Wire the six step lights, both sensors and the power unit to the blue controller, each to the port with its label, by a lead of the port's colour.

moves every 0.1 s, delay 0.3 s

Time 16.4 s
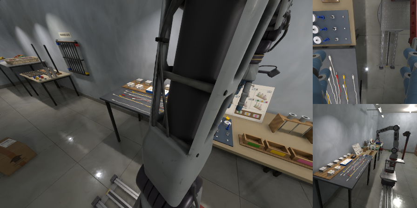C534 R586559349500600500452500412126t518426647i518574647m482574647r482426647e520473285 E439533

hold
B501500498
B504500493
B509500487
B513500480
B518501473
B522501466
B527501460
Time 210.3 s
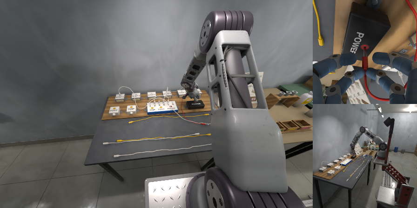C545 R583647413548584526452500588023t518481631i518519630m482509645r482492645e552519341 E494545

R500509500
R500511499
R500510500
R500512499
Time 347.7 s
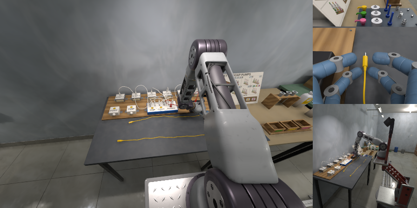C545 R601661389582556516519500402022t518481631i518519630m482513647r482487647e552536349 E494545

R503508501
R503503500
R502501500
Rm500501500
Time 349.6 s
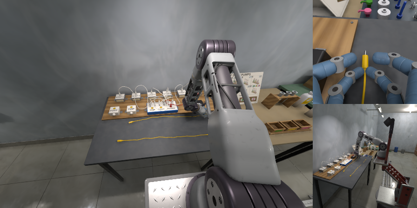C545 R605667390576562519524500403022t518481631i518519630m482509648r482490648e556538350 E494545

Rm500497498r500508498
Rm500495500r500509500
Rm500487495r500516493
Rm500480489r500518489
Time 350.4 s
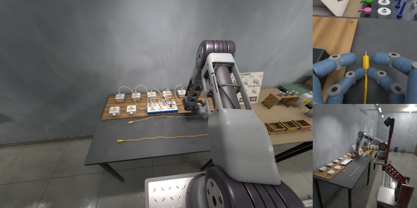C545 R605667389576562519524500403023t518481631i518519630m482510645r482493645e556538350 E494545

hold
hold
hold
hold
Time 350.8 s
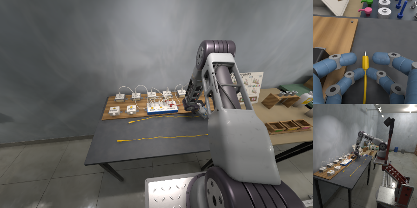C545 R605667389576562520525500403023t518481631i518519630m482509645r482492645e556538350 E494545

R500494500
R500487500
R500479500
R500475501
R500477500
R500484500
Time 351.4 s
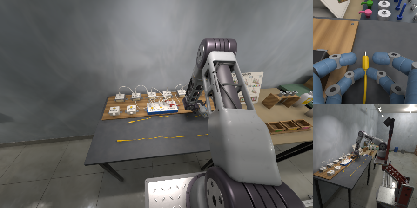C545 R605663389576562520525500403023t518481631i518519630m482509645r482492645e556533348 E494545

R500492500
R500497500
hold
hold
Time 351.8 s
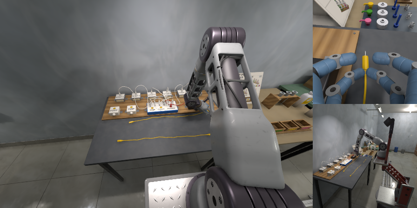C545 R605655390576562520525500403023t518481631i518519630m482509645r482492645e556527345 E494545

R494496499502501504500
R486490498505503509500
R479484497507504512500
R474482497508504515500
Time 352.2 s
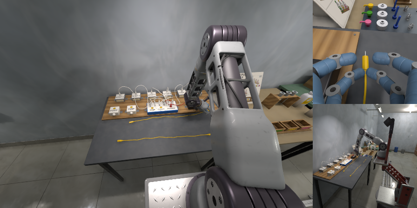C545 R604654389575563520525502403023t518481631i518519630m482509645r482492645e556526344 E494545

R471481495508504517500
R470482494508504517500
R468483494508504517500
R467483494507505517500
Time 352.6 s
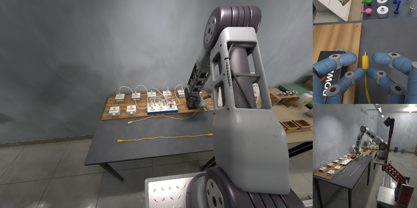C545 R593647388561575524517517403023t518481631i518519630m482509645r482492645e553512336 E494545

R467484493506505517500
R467485494506504517500
R466486494506504518500
R464487494505505518500
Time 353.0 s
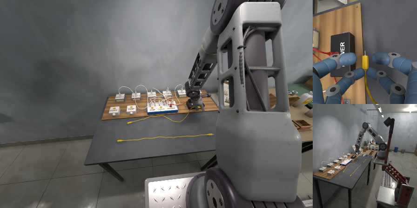C545 R578640385543585529504531405023t518481631i518519630m482509645r482492645e551501326 E494545

R464487495505505518500
R463488497504504518500
R463490497503504519500
R463492499503504519500
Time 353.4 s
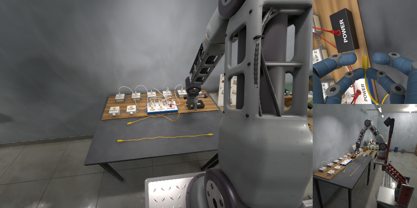C545 R562634383522591535488538408023t518481631i518519630m482509645r482492645e549492318 E494545

R463493501503504518500
R463495502501504518500
R462498505500504518500
R462501508499503518500
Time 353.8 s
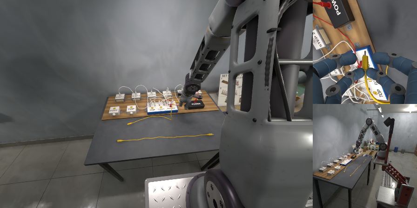C545 R545630382499592538472537411023t518481631i518519630m482509645r482492645e547489313 E494545

R461505511499503519500
R460506514498503519500
R460507515498503519500
R460508515497503519500
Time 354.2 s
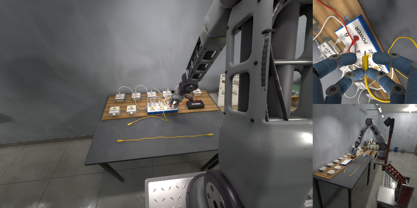C545 R527630386476589538459526413023t518481631i518519630m482509645r482492645e545491316 E494545

R461511515497503518500
R462516514497502517500
R468524512498502513500
R475531511498501508500
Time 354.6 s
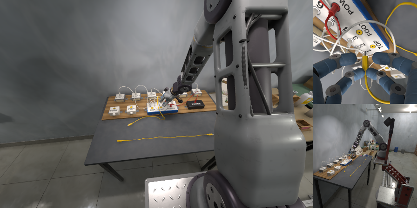C545 R509633392454581536450510414023t518481631i518519630m482509645r482492645e542499325 E494545

R483530508499500504500
R490525505
R496514502
hold
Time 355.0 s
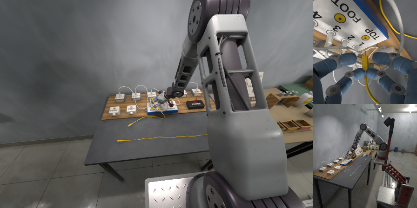C545 R497645396444576534448500415023t518481631i518519630m482509645r482492645e538512335 E494545

R500500500
hold
hold
hold
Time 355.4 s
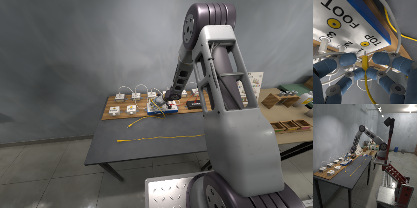C545 R496648397444575534448500415023t518481631i518519630m482509645r482492645e537515337 E494545

hold
hold
hold
hold
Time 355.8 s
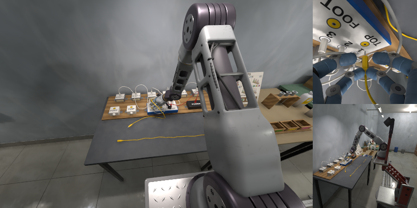C545 R496648397444575534448500415023t518481631i518519630m482509645r482492645e537515337 E494545

hold
hold
hold
hold
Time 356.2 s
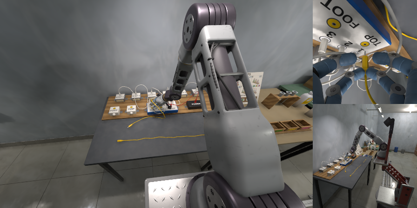C545 R496648397444575534448500415023t518481631i518519630m482509645r482492645e537515337 E494545

hold
R501504499
R502507498
R502508499
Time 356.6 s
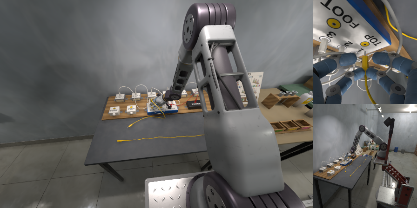C545 R496648397444575534448500415023t518481631i518519630m482509645r482492645e537515337 E494545

R501507499
R501506500
R500504500
R500505500
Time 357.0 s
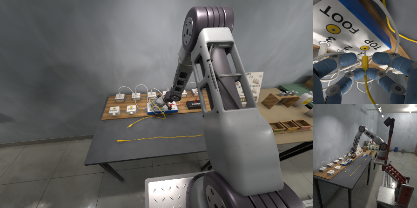C545 R497652396444575534448500415023t518481631i518519630m482509645r482492645e537517339 E494545

R500506500
R500507500
R500509500
R500510500
